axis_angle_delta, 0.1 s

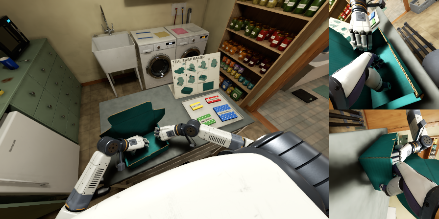R 403 -122 46, 67 17 -73, -17 98 8, 7, tips 15 35 124, 22 57 124, 4 58 123, -12 58 122, -27 58 109. L 357 25 17, 0 0 -100, -11 99 0, 55, tips 15 -11 124, 21 -79 125, 4 -82 125, -12 -83 122, -28 -86 109. Base. Head -23 53. Camera 116 -29 683, 56 -23 -79, -39 -92 0

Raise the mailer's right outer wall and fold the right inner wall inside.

right position: 0.2 0.1 -0.2; rotation: 0.49 0.81 -0.31 0.3; gripper: 1.7; thumb: 0.0 -0.7 0.0; index: 0.0 0.8 0.1; middle: 0.0 0.8 0.1; ring: 0.0 0.9 0.0; little: 0.0 0.9 0.0
left position: 0.0 0.2 -1.1; rotation: -0.26 0.96 -0.01 0.2; gripper: 5.4; thumb: 0.0 -0.2 0.0; index: 0.0 -0.2 0.0; middle: 0.0 0.0 0.0; ring: 0.0 0.0 0.0; little: 0.0 0.0 0.0
base: 0.0 0.0 0.0
head: -0.1 0.0
